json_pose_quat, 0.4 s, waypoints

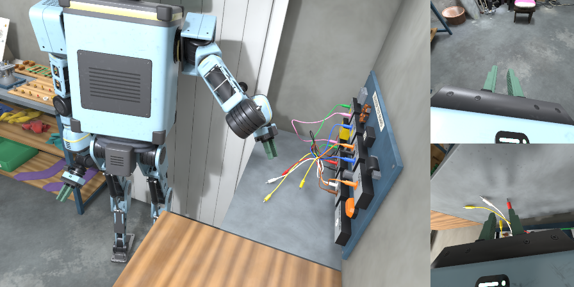R -54 -591 884, -48 -44 -76, 80 -57 -17, 28. L -119 326 504, -80 26 -55, 42 89 -20, 22. Base. Camera -1047 -377 1598, 82 2 -58, 10 -99 11
{"right": {"position": [-0.054, -0.591, 0.884], "rotation": [0.083, 0.821, 0.454, -0.337], "gripper": 0.028}, "left": {"position": [-0.119, 0.326, 0.504], "rotation": [0.476, -0.236, -0.847, -0.018], "gripper": 0.022}, "base": [0.000, 0.000, 0.000]}

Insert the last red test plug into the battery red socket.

{"right": {"position": [-0.053, -0.606, 0.851], "rotation": [0.096, 0.808, 0.462, -0.352]}, "left": {"position": [-0.120, 0.326, 0.504]}}
